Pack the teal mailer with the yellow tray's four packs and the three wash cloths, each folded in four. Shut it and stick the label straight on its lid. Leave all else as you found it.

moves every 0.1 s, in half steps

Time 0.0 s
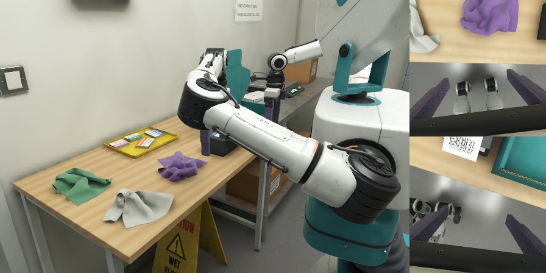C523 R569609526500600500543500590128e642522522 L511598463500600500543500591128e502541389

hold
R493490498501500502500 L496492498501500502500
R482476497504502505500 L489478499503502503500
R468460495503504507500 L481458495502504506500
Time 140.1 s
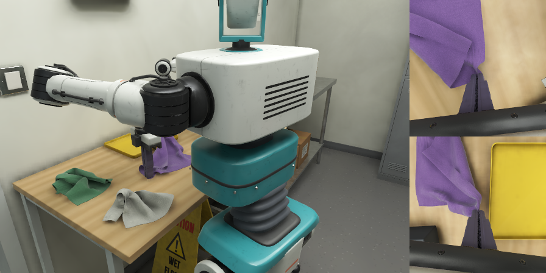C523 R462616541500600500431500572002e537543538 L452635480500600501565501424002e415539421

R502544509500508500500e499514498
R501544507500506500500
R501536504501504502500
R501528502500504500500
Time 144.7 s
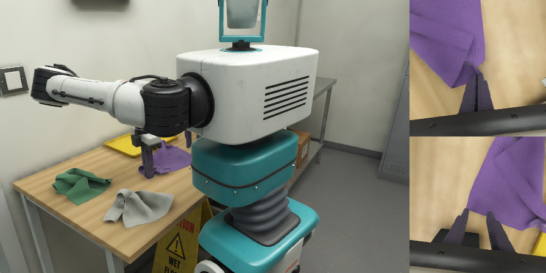C523 R492625516500600500418500558039e560546545 L452635480500600501565501424002e415539421

R508536491500524500500
R505536493500518500500
R502534496500510500500
R502530499
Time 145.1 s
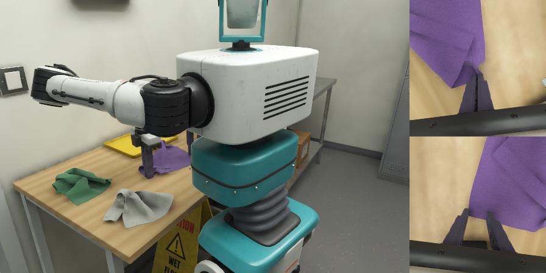C523 R493633515500600500426500567039e560551545 L452635480500600501565501424002e415539421

R500522500
R500512500
R498504501
Re498492501
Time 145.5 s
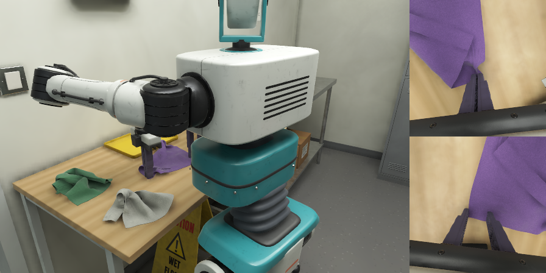C523 R493635515500600500426500567039e560552545 L452635480500600501565501424002e415539421

hold
hold
R500504500500500500494
hold
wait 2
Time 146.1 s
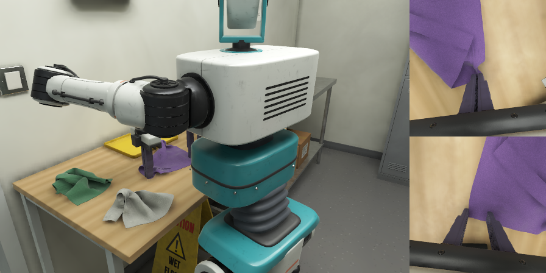C523 R493635515500600501426500567034e560551545 L452635480500600501565501424002e415539421

hold
hold
R500504500500500500494
hold
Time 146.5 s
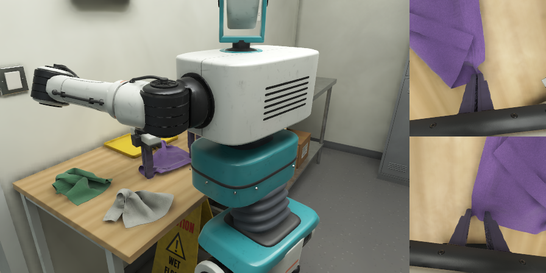C523 R493635515500600501426499567028e560551545 L452635480500600501565501424002e415540421

hold
R500504500499500498494
hold
hold
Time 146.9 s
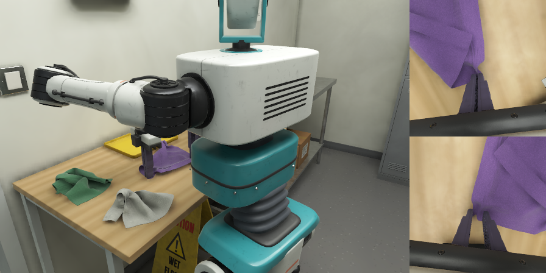C523 R493635515500600500426500567022e560551545 L452635480500600501565501424002e415539421

R500504500500500500495
hold
hold
R501504502500500500494
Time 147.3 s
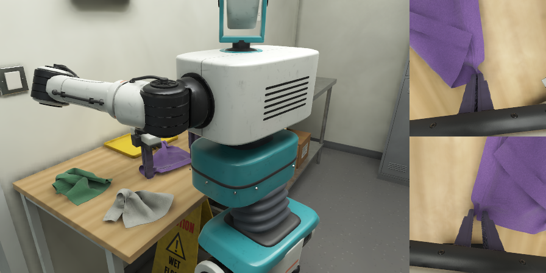C523 R493635515500600500426500567017e560551545 L452635480500600501565501424002e415539421

hold
hold
R502504499499500498496
hold
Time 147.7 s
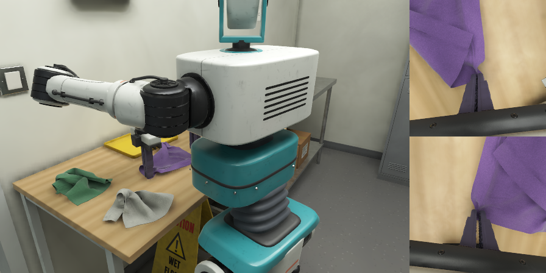C523 R493635515500600500426500567006e560551545 L452635480500600501565501424002e415539421

hold
hold
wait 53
R502496499 L500498497
R502488499 L500490497
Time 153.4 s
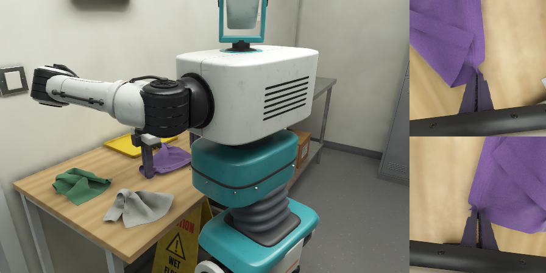C523 R493635515500600500426500567005e560551545 L452635480500600501565500424002e415539421

R500478500500498500495 L500478500
R500468503 L500468500
R500464500 L500466500
R500468500 L499468498
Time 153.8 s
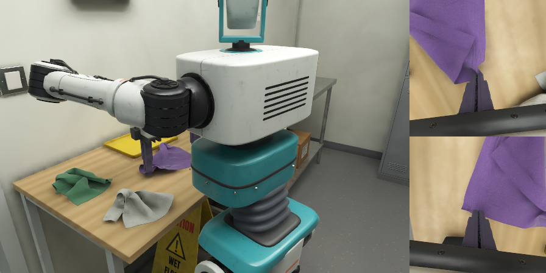C523 R493627515500600500425500567000e561548545 L452628480500600501565500424002e414536420

R500474500 L500474500
R500482500 L500482500
L500492500
hold
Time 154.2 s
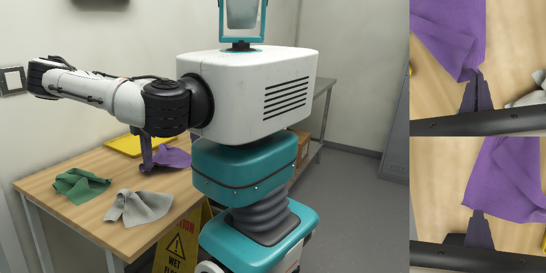C523 R493624515500600500425500567000e561546545 L452625480500600500565500424002e414534419

hold
R500500500 L500500500
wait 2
R499504496500502500510
R501508492500502500521
R502512486500504500500
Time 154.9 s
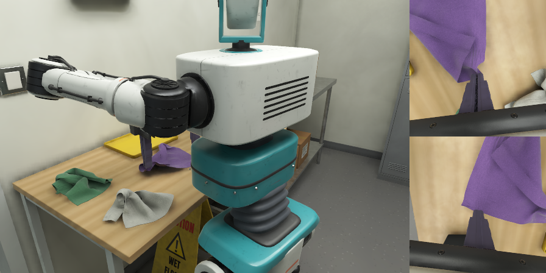C523 R493625514500600500426500567000e561547545 L452624480500600500565500424002e414534419

R503516482500506500534
R502518480500504500500
R502518480500504500509
R500520484500506500500
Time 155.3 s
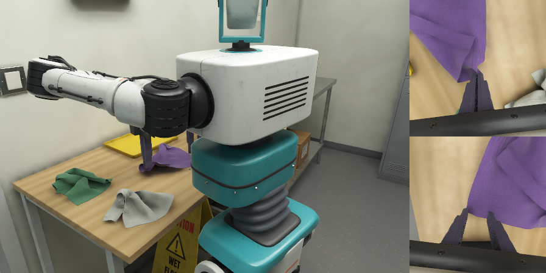C523 R494628510500600500428500570042e559549545 L452624480500600500565500424002e414534419

R501522489
R501526494
R502526499
R500520500
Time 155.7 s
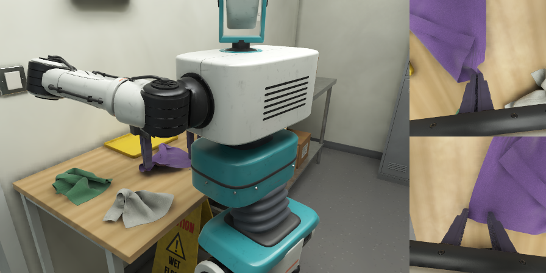C523 R494634508500600500430500571042e558552544 L452625480500600500565500424002e414534419

R500510500
R500504500
hold
hold
R500498500
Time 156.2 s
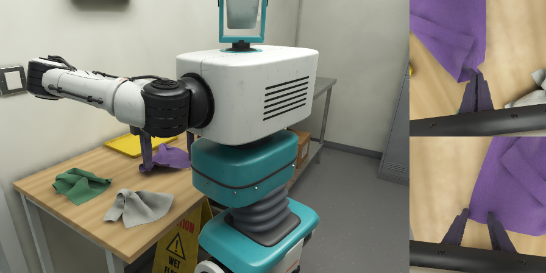C523 R494635508500600500430500571042e558552544 L452625480500600500565500424002e414534419

R500492500500502500500
R500490503500508500500
R499492506500514500500
R499498508500518500500
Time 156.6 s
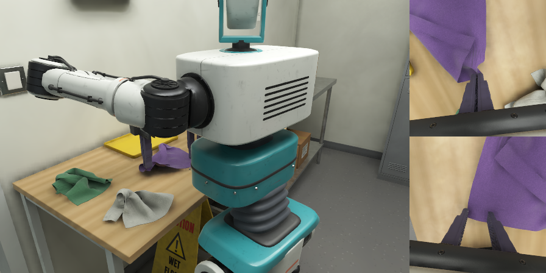C523 R494633509500600500434500575042e558552544 L452625480500600500565500424002e414534419

R501504507500518500500
R501510504
R501514502500504500500
hold
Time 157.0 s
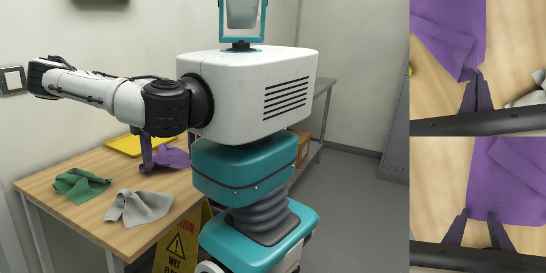C523 R494635510500600500441500581042e559553544 L452624480500600500565500424002e414534419

hold
hold
R500506500500500500495
hold
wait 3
